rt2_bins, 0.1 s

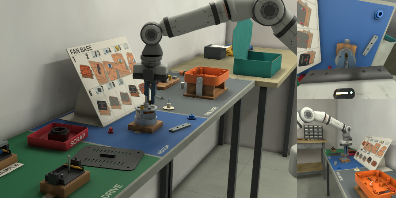R 571 417 91, 0 0 -100, -87 -49 0, 8. Camera -414 1533 498, 64 -72 -26, -74 -67 2

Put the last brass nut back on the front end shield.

0 128 128 128 128 128 87 255
